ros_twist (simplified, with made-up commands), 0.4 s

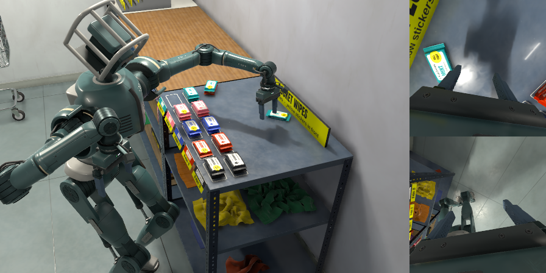R 278 -333 249, -1 0 -100, -9 -100 0, 110. L 505 495 67, 13 -7 -99, -42 -91 1, 73. Base. Camera 892 -1054 1065, -33 74 -58, 91 42 1

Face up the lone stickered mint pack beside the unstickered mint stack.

right_twist: {linear: {x: 0.000, y: 0.000, z: 0.000}, angular: {x: 0.00, y: 0.00, z: 0.00}}
right_gripper: {position: 0.110}
left_twist: {linear: {x: 0.053, y: 0.222, z: -0.017}, angular: {x: 0.01, y: -0.01, z: 0.20}}
left_gripper: {position: 0.073}
cmd_vel: {linear: {x: 0.000, y: 0.000}, angular: {z: 0.000}}
